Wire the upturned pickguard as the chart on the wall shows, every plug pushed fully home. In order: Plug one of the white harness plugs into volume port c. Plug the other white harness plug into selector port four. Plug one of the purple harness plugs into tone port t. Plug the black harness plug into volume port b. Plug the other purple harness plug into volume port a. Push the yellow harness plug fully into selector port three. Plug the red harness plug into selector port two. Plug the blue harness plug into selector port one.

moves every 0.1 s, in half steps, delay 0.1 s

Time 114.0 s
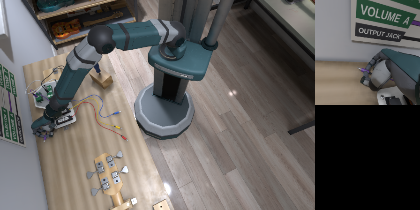C565 R366725310496588453400496502000t518533607i519553609m507545563e454622371

R497468528519482517500
R498470532521480519500
R498472532521480522500
R498474532522480523500
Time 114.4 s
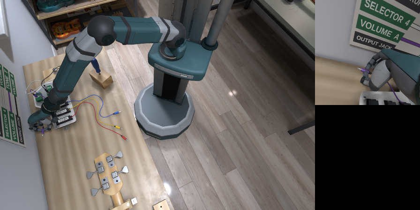C565 R365718317489593464402483487001t518533607i520553609m507545563e456615374

R498478532524480522500
R498478535525480520500
R498478535524482519500
R499480534522482520500
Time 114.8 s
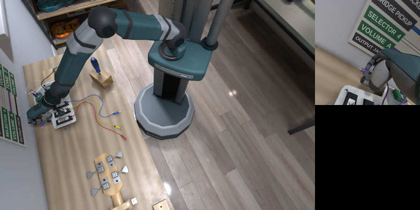C565 R364713325478595479410472468001t518533607i520553609m507545563e458610378

R499482534524482522500
R498484535525484520500
R498484535525484520500
R498486535525484520500
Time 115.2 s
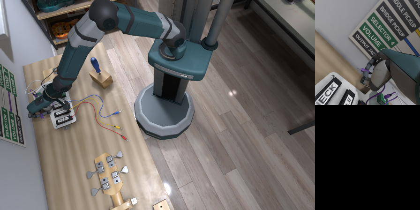C565 R364709333464593492420465451001t518533607i520553609m507545563e459606381

R498486535528484520500
R498488535528486520500
R498490535526486519500
R498488532526486519500
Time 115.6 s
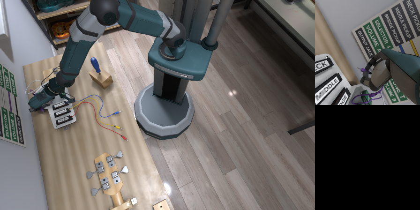C565 R363706341450586505432465435001t518533607i520553609m507545563e460603383

R499490534528488520500
R499492534528488520500
R496492534528488520500
R498494532528488520500
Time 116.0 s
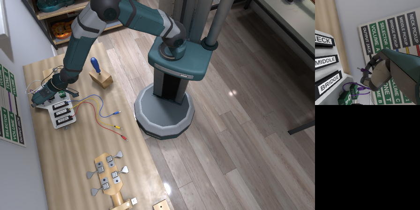C565 R362703348436575516445470422001t518533607i520553609m507545563e461601386

R498496532528490520500
R498498532529490519500
R499498531529490519500
R498500530531490521500
